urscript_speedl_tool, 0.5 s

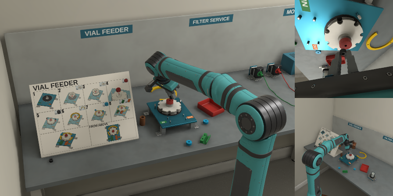R 130 880 1438, 33 88 33, -67 -2 74, 15. Camera 1012, 1 53 85, 100 -2 0

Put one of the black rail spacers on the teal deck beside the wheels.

speedl(in_tool([-0.048, 0.006, 0.088, 0.07, 0.01, 0.10]), a=5)
rq_move(255)
